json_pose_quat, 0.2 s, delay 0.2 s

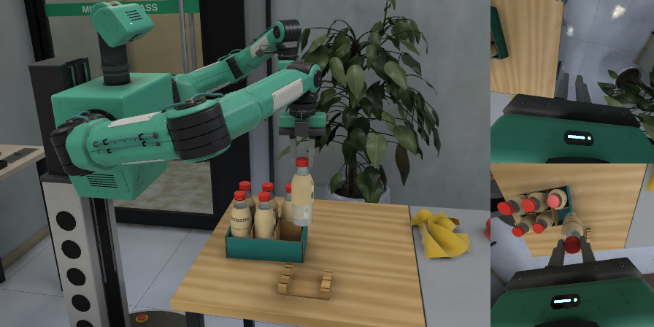R 573 -68 1059, 1 -2 -100, 100 7 1, 30. L 464 384 1120, 0 0 -100, -1 100 0, 15. Base. Camera 724 -1222 1493, -23 91 -35, 97 24 -4
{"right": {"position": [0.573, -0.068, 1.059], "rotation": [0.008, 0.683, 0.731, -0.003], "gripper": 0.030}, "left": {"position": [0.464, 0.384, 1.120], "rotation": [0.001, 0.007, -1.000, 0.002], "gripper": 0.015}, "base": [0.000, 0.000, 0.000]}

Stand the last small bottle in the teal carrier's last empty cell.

{"right": {"position": [0.538, -0.060, 1.059], "rotation": [0.003, 0.683, 0.730, -0.004], "gripper": 0.024}}
